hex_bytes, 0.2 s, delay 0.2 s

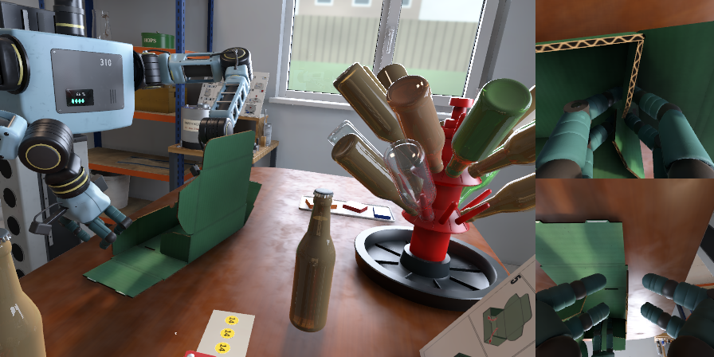R -292 335 626, 19 91 38, -89 0 45, 34, tips 19 -25 110, 19 25 109, -19 25 109, -19 -25 109. L -97 366 850, 8 100 -5, 54 0 84, 0, tips 21 6 131, 19 -8 131, -19 -10 130, -19 6 131. Base. Camera 1136, 2 29 96, 100 -7 0

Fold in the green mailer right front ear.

7DA82790A800800800B2D800800800800800800800800800800800800800800800800800800FEC800800800800800800800800800800800800800800800
